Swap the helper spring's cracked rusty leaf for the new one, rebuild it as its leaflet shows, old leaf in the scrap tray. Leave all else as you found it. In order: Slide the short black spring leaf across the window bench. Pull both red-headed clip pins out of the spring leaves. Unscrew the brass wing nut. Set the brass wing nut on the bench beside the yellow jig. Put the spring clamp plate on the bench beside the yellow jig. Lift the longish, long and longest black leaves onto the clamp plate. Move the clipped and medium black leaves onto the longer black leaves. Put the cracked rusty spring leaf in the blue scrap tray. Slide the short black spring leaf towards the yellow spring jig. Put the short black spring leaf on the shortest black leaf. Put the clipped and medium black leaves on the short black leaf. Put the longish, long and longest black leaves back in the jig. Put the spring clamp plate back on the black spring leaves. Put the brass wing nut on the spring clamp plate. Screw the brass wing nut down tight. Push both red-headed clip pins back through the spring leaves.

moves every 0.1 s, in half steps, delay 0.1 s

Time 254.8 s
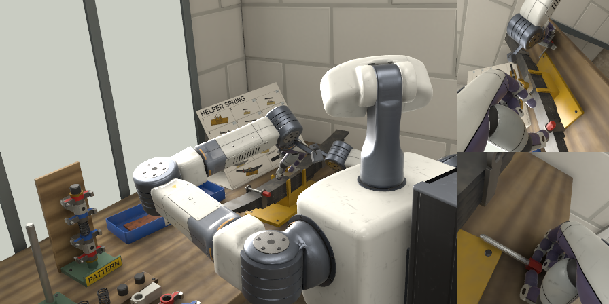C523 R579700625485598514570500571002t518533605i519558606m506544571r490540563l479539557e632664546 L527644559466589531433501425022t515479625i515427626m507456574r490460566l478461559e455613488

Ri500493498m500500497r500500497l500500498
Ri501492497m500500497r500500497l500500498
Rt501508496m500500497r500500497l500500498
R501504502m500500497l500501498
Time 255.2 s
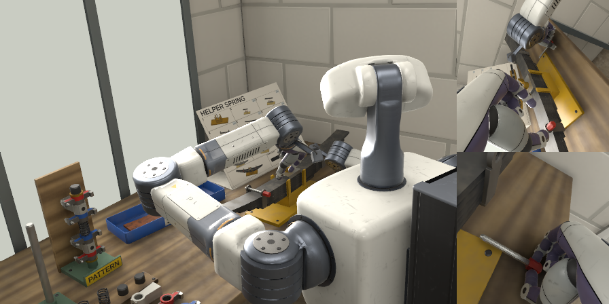C523 R579699625485598515571500571002t518534606i519558607m507544567r491540560l479539554e632664546 L527644559466589531433501425022t515479625i515427626m507456574r490460566l478461559e455613488

Rm500500497r500501498l500501498
hold
Rm500501498r499501498l500501499
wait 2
R500500500r500502499l500501499
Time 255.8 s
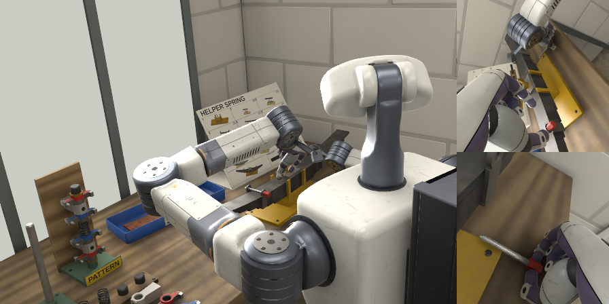C523 R579699625485598515570500571002t518534606i519558607m507545563r490541556l478541551e632664546 L527644559466589531433501425022t515479625i515427626m507456574r490460566l478461559e455613488

R500498500
R501490502t500506497i501493497
R498482501t500503498i500496498r500501499
R494480500t500502499i500497499r500501500
R487484501499500498500
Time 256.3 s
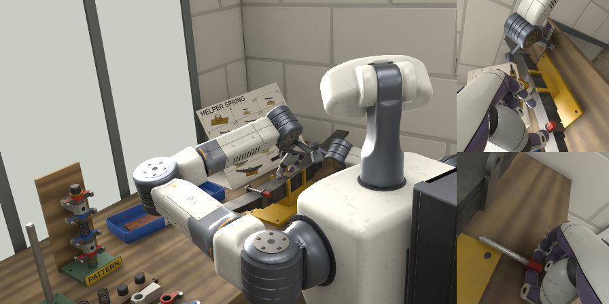C523 R579697625485598515570500571003t518534606i518558608m507545563r490543556l478542551e631664547 L527644559466589531433501425022t515479625i515427626m507456574r490460566l478461559e455613488

R480490504496498495500
R472494505493498494500i501496498l500500501
R469498503493498494500
R469500503496498495500
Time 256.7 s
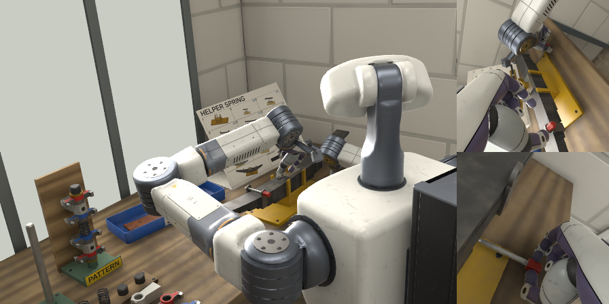C523 R574695626489599511570500572003t518534606i518558608m507545563r490543556l478542551e625663550 L527644559466589531433500425022t515479625i515427626m507456574r490460566l478461559e455613488

R477504502496498495500
R486506501
R492510501499498498500
R496512501
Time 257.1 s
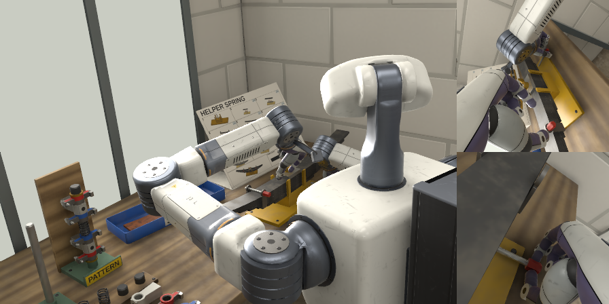C523 R570697626491599509569500573003t518534606i519558608m507545563r490543556l478542552e621663551 L527644559466589531433501425022t515479625i515427626m507456574r490460566l478461559e455613488

R500510500
R500506500
hold
hold
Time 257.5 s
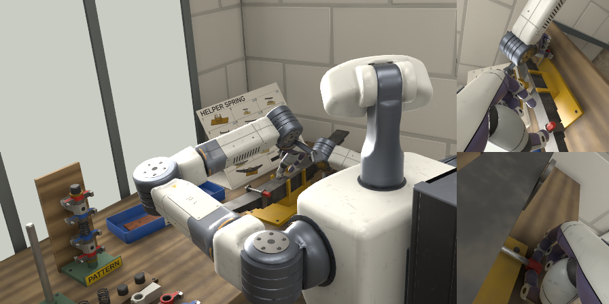C523 R570698626491599509568499573003t518534606i519558608m507545563r490543556l478542552e621664550 L527644559466589531433501425022t515479625i515427626m507456574r490460566l478461559e455613488

hold
hold
R500502500
hold
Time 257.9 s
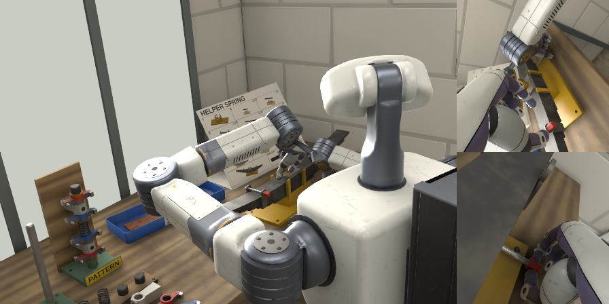C523 R570698626491599509568499573003t518534606i519558608m507545563r490543556l478542552e621664550 L527644559466589531433501425022t515479625i515427626m507456574r490460566l478461559e455613488

hold
R500502500
hold
hold
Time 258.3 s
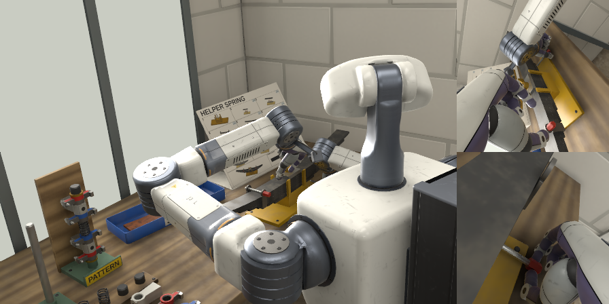C523 R570698626491599509568499573003t518534606i519558608m507545563r490543556l478542552e621664550 L527644559466589531433501425022t515479625i515427626m507456574r490460566l478461559e455613488

Rt500501499i500498499
Rt500500501i500499500
Rt500498500i500502500
Rt500496500i500504500
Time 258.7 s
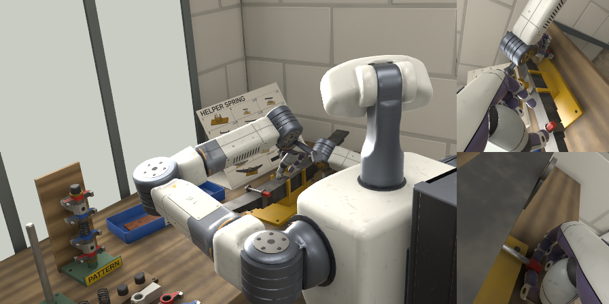C523 R570698626491599509568499573004t518532607i518559608m507545563r490543556l478542552e621664550 L527644559466589531433501425022t515479625i515427626m507456574r490460566l478461559e455613488

Rt499491501i499510500m500499503r500499502l500500501
Rm500500506r500500504l501497503
Rt500496500i499505500m500500506r500499504l500499503
Rt500500499m500500506l501498505
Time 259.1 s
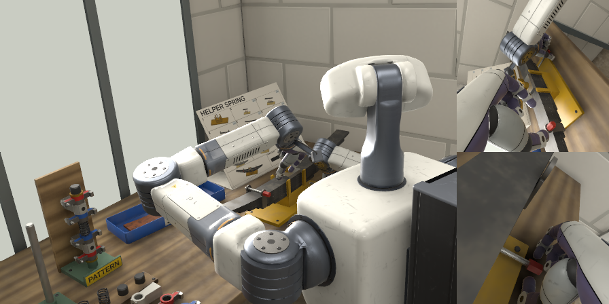C523 R570698626491599509568499573017t517524607i517569608m507544568r490542560l478540554e621664550 L527644559466589531433501425022t515479625i515427626m507456574r490460566l478461559e455613488

Rm500499505r500497504
Rr500498504l501499504
Rm500500502r500499504
hold
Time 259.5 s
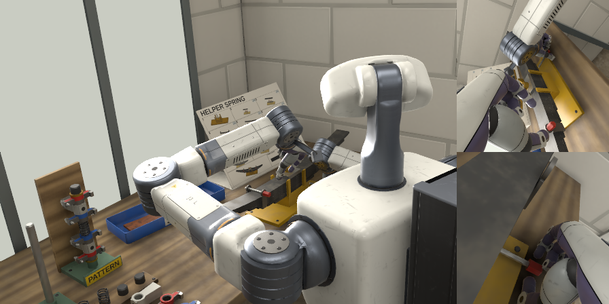C523 R570698626491599509568499573016t517525607i517569608m507543573r490540565l479539559e621664550 L527644559466589531433501425022t515479625i515427626m507456574r490460566l478461559e455613488

R500498500r500500502
R500492500
R501482497
R503472497
R504466499499500503500
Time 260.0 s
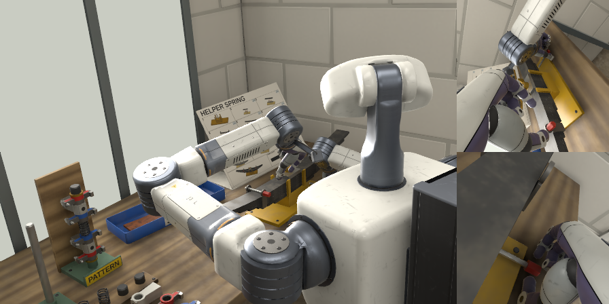C523 R570696625491599509568499573016t517525607i517569608m507544574r490540566l479539559e621663551 L527644559466589531433501425022t515479625i515427626m507456574r490460566l478461559e455613488

R506464498500500504500
R509462496500500511500
R514460497500500517500e531486497
R518460497501500523500
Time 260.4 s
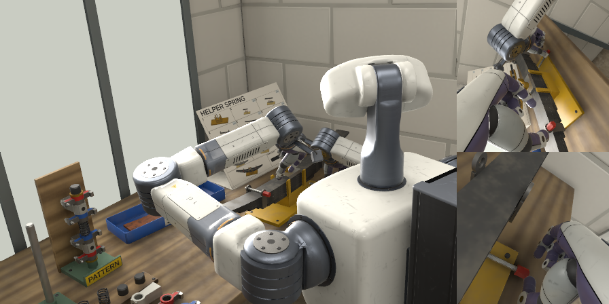C523 R571688625486599509568503573016t517525607i517569608m507544574r490540566l479539559e625661551 L527644559466589531433501425022t515479625i515427626m507456574r490460566l478461559e455613488

R520462496500500528500
R518468497499500526500
R513474499498500518500
R508484499500500511500
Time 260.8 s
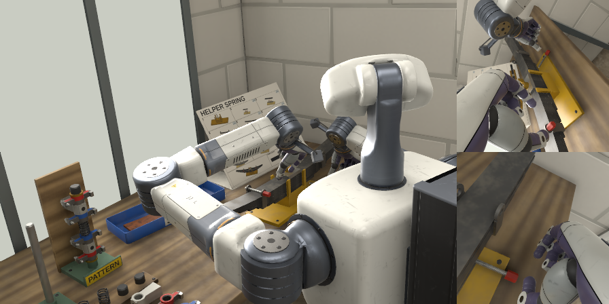C523 R575681624469595509567515573016t517525607i517569608m507544574r490540566l479539559e631660549 L527644559466589531433501425022t515479625i515427626m507456574r490460566l478461559e454613488

hold
hold
hold
Rt500500501i499501502
Rt501494508i498508510
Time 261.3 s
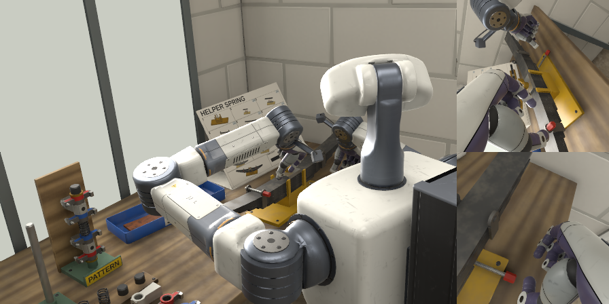C523 R575679624466594509566517573016t517525607i517569608m507544574r490540566l479539559e632660549 L527644559466589531433501425022t515479625i515427626m507456574r490460566l478461559e454613488

Rt500481516i497522516
Rt500470515i499529513
Rt500472507i500523505
Rt498482501i501512500
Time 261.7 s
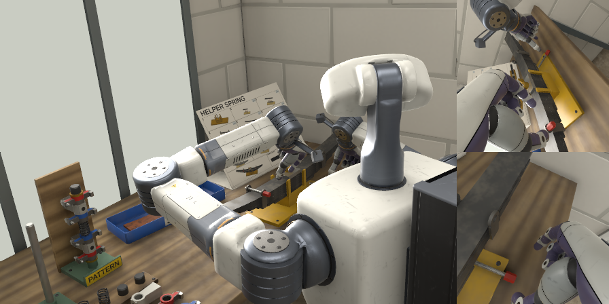C523 R575679624466594509566517573060t517496624i514600625m507544574r490540566l479539559e632660549 L527644559466589531433501425022t515479625i515427626m507456574r490460566l478461559e454613488

Ri501506499
Rt498497499
hold
Rt500515501i500488501
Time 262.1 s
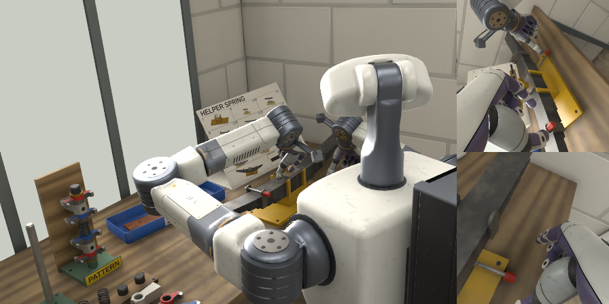C523 R575679624466594509566517573071t515489623i515605624m507544574r490540566l479539559e632660549 L527644559466589531433501425022t515479625i515427626m507456574r490460566l478461559e454613488

Rt500517501
Rt500515501i500487501
Rt500513500i500488500
Rt500515500i500488500
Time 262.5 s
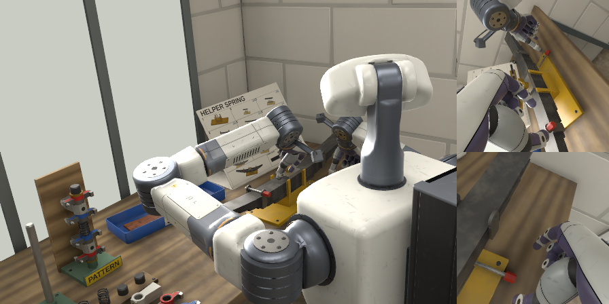C523 R575679624466594509566517573043t515507624i515588626m507544574r490540566l479539559e632660549 L527644559466589531433501425022t515479625i515427626m507456574r490460566l478461559e454613488

Rt500514500i500489500
Rt500511500i500488500
Rt500508500i500488500
Rt500499500i500497500
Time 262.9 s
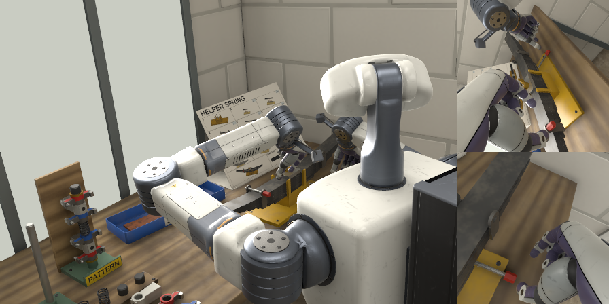C523 R575679624466594509566517573020t515523624i515572626m507544574r490540566l479539559e632660549 L527644559466589531433501425022t515479625i515427626m507456574r490460566l478461559e454613488

Rt500506499i500492499m500500499r500500498l500500499
Rt500500499i500497500m500500501r499500500l500500501
Rt500507498i500491498m500500499r500500499l500500499
Rt500501500i499500500m500500501r500500501l500500501
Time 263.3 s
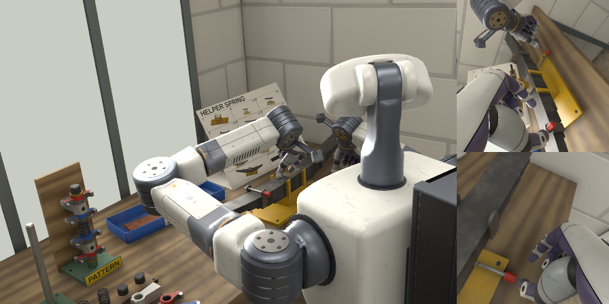C523 R575679624466594509566517573014t515526623i515566625m507544574r490540566l479539559e632660549 L527644559466589531433501425022t515479625i515427626m507456574r490460566l478461559e454613488

Rt500504500i500496499m499500500r500501500l501500500
Rt501509499i502491498m500500497r500501498l501501498
Rt500500501i500499500m500500501r500501500l501500500
Rt499496501i499506501r500500501l500500501
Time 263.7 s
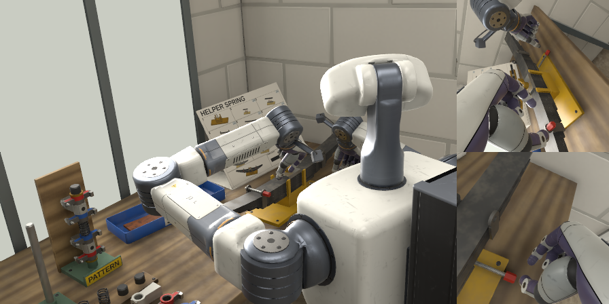C523 R575679624466594509566517573004t516532623i516560624m506543572r490541565l479540558e632660549 L527644559466589531433501425022t515479625i515427626m507456574r490460566l478461559e454613488

Rm500500502
hold
hold
hold
R499508503495500504500t500503500i500499500
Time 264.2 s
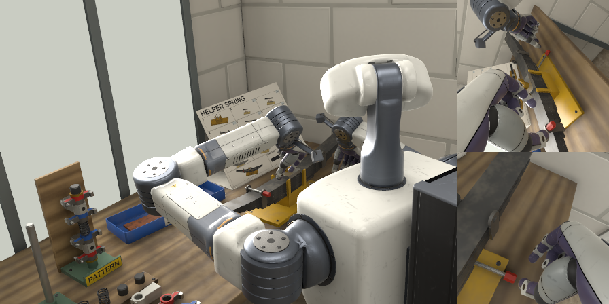C523 R575679624466594509566517573014t515526624i515567625m507543574r490541566l479539560e632660549 L527644559466589531433501425022t515479625i515427626m507456574r490460566l478461559e454613488

R495518504492500507500t501509499i501494499m500500498r500500498l500500499
R491530505487500511500t500503500i500498500m499500500r500499500l500499500
R490540506484500515500t501507498i501493498m500500498r500500498l500500498
R488540507485500512500t499496501i499501501m500500501r500500501l500500501
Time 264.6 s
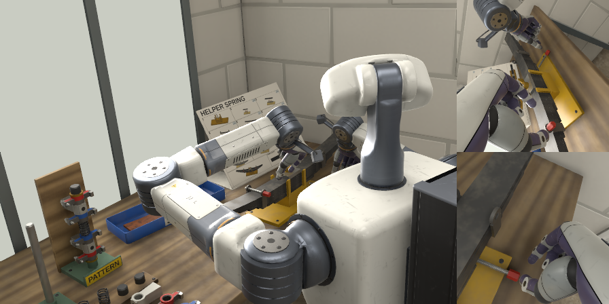C523 R574684625460592502565526571007t515532624i516564625m506543573r490540565l479539559e630661548 L527644559466589531433501425022t515479625i515427626m507456574r490460566l478461559e454613488

R487536505488500509500i499502501
R487530501t499495501
R489526498t500498500
R491518499
